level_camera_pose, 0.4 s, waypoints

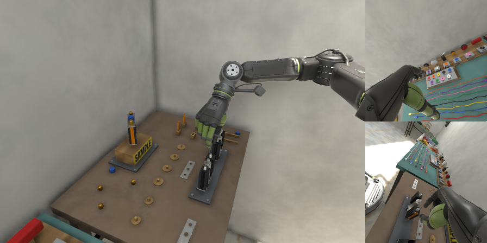R 104 395 527, -3 100 -8, -56 -8 -82, 8, tips 15 30 124, 16 64 125, 6 43 74, -10 40 66, -22 39 60. L -136 165 -165, 0 100 0, 99 0 -14, 96, tips 15 12 123, 21 -106 124, 4 -106 125, -13 -107 122, -28 -104 102. Base. Camera 547, 2 52 85, 100 -3 0
R526599382497600492444492418008t500500500i500500500m500500500r500500500l500500500 L466541209500600500599500486096t500500500i500500500m500500500r500500500l500500500 B500500500

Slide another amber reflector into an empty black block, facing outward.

R517594402496600495414494449008m500499500
